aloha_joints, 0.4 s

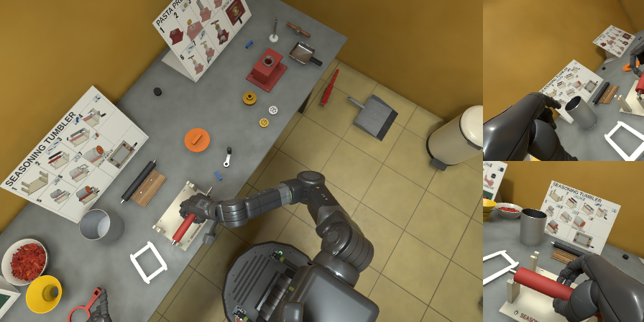R joints 28 31 -41 126 17 -77 61, 447 -71 116, 14 35 -93, 99 -2 15, 22, tips 14 28 124, 24 65 125, 6 65 125, -10 43 56, -22 42 51. L joints 58 86 -61 126 72 -23 14, 451 259 243, 38 -26 -89, -74 49 -46, 72, tips 15 12 123, 15 -105 124, 6 -44 75, -10 -40 66, -21 -39 60. Torso joints 281. Base. Camera 223 -60 1225, 16 -24 -96, -83 -56 -1
[1.021, 1.503, -1.062, 2.202, 1.260, -0.410, 0.252, 0.75, 0.015, 0.012, 0.123, 0.015, -0.105, 0.124, 0.006, -0.044, 0.075, -0.010, -0.040, 0.066, -0.021, -0.039, 0.060, 0.495, 0.535, -0.715, 2.192, 0.293, -1.350, 1.067, 0.23, 0.014, 0.028, 0.124, 0.024, 0.065, 0.125, 0.006, 0.065, 0.125, -0.010, 0.043, 0.056, -0.022, 0.042, 0.051, 0.281, 0.000, 0.000, 0.000]

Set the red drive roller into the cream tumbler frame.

[1.021, 1.504, -1.062, 2.202, 1.259, -0.409, 0.253, 0.75, 0.015, 0.012, 0.123, 0.015, -0.106, 0.124, 0.006, -0.044, 0.075, -0.010, -0.040, 0.067, -0.021, -0.038, 0.060, 0.457, 0.541, -0.725, 2.173, 0.262, -1.301, 1.068, 0.07, 0.017, 0.051, 0.117, 0.022, 0.054, 0.122, 0.005, 0.054, 0.120, -0.010, 0.043, 0.056, -0.021, 0.041, 0.051, 0.281, 0.000, 0.000, 0.000]
